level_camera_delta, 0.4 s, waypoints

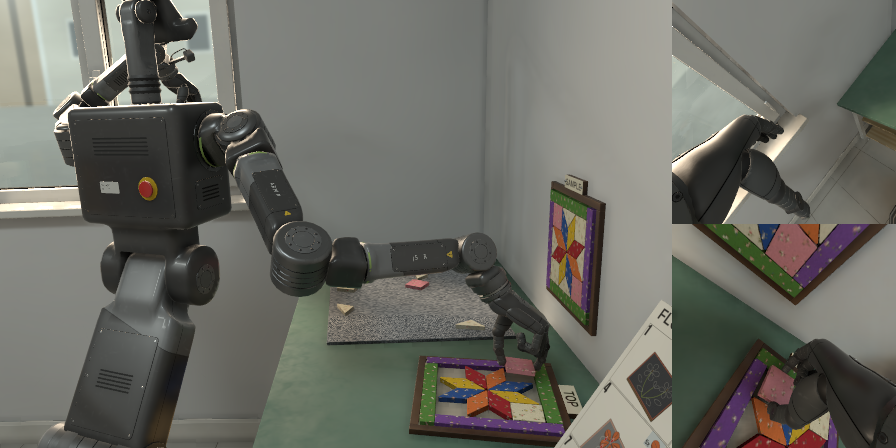R 313 483 898, -8 100 -5, 97 7 -21, 29, tips 15 16 124, 15 77 126, 7 44 71, -10 40 63, -22 39 57. L -429 48 1608, 0 100 0, -39 0 -92, 96, tips 15 12 123, 21 -106 124, 4 -106 125, -13 -107 122, -28 -104 102. Base. Camera 527, -1 23 97, 100 4 0

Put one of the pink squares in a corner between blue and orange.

R501504497500499500485t500504500i501496499m500500500r500501501l500500500 L500500500500500500500 B500500500
